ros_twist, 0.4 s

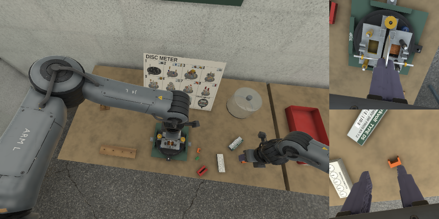R 340 -382 79, 0 0 -100, 6 -100 0, 42. L 394 -4 167, 0 0 -100, -100 0 0, 1. Base. Head 7 66. Camera 219 7 836, 40 5 -91, 12 -99 0

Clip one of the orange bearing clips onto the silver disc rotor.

right_twist: {linear: {x: -0.005, y: -0.047, z: -0.025}, angular: {x: 0.00, y: 0.00, z: 0.42}}
right_gripper: {position: 0.042}
left_twist: {linear: {x: -0.001, y: -0.003, z: -0.007}, angular: {x: 0.00, y: 0.00, z: 0.00}}
left_gripper: {position: 0.000}
cmd_vel: {linear: {x: 0.000, y: 0.000}, angular: {z: 0.000}}
head: {pan: 0.00, tilt: 0.00}
